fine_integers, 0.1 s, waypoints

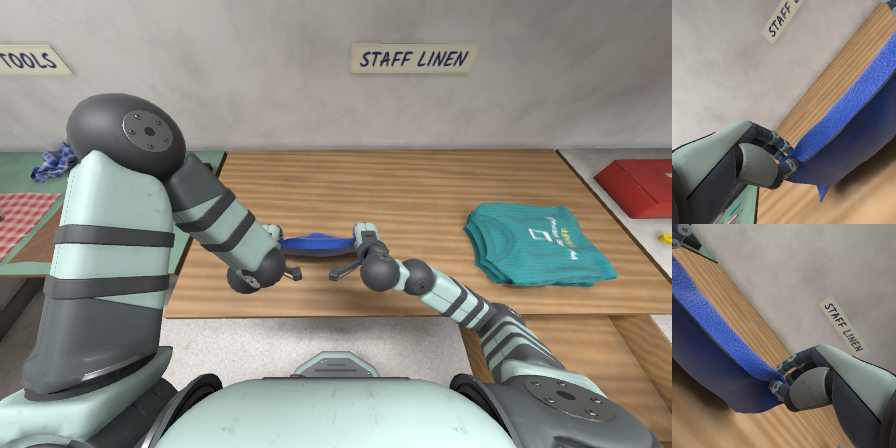R 440 -63 984, 30 1 -95, 95 3 30, 0, tips 17 38 101, 22 50 105, 3 48 104, -10 44 102. L 437 155 980, 30 2 -95, -95 -3 -30, 2, tips 14 -36 102, 19 -51 106, 4 -51 105, -11 -46 103. Base. Head 0 55. Camera 126 -1 1518, 57 0 -82, 0 -100 0
43994,-6290,98396,20211,20915,3229,0,1666,3783,10146,2160,4958,10500,277,4767,10400,-1014,4437,10205,43681,15496,98038,-20883,20178,-3044,209,1449,-3631,10185,1920,-5144,10574,351,-5056,10496,-1097,-4577,10257,0,0,0,1,9598

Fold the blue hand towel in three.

45318,-6313,101341,19895,20588,3770,0,1640,5696,9115,1716,3334,9788,361,4317,10194,-1015,4465,10206,45086,15350,101013,-20559,19858,-3583,0,1597,-5507,9225,1640,-3485,9888,351,-4156,10096,-1093,-4543,10243,9,11,0,1,9573
